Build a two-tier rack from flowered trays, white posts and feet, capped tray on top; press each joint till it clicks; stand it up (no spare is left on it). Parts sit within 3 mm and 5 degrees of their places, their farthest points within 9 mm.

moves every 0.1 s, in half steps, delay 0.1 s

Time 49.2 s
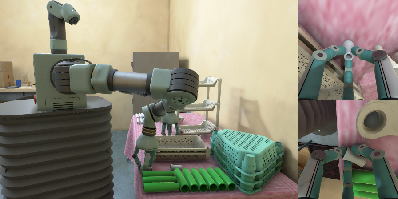C510 R497614456486599495592512462015t500487646i514507645m485508646e526520402 L533607527504600500498500600015t500516646i513493646m485492646e469537561

R500454504502498501500 L497500501t500501500i499500500m501500500
R503428517510486498500 Lt500501500i501499500m499499500
R502414528519470494500 Lt500503500i502499500m498499500
R499404542528452489500 Lt500503500i503498500m497498500
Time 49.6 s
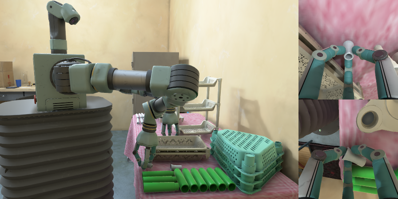C510 R498606457486599498593512467015t500487646i514507646m485508646e525513400 L533607527504600500498500600018t500518646i514493647m484491647e469537561

R497400555535438484500 L497494501t500507500i507496500m494497500
R497402565539430479500 L496476500t500505500i506496500m495497500
R496410576538428477500 L496454500
R495424587537428471500e501452525 L487434503m499499500
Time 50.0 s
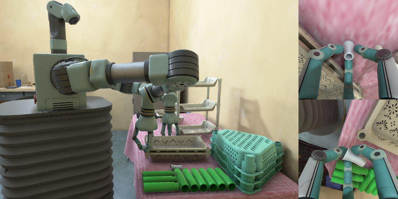C510 R498590467494599514600506504015t500487646i514507646m485508646e524503399 L532605527504600500498500600031t500524646i520489646m479489647e469535561

R496436598536430469500e504460547 L474424507497498501500
R496446607534430463500 L449418517483486507500
R496452612533432461500i489496495m512496494 L429414525466470514500
R495456614530432457500 L422404535448454523500
